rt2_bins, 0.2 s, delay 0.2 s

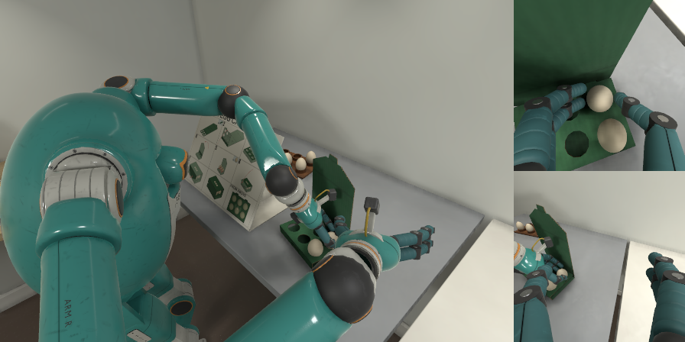R 506 -362 254, 71 60 -37, 68 -72 15, 126, tips 0 -75 145, 12 74 147, -12 74 146. L 520 -176 57, 55 -9 -83, -17 -99 0, 38, tips 0 29 146, 12 -25 147, -12 -27 147. Base. Camera 204 -693 644, 20 82 -54, 96 -27 -6

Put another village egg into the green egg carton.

0 128 128 128 128 128 128 0 128 128 128 128 128 128 128 128 128 123 132 155 128 128 130 178 128 128 129 128 128 128 128 128 128 128 128 128
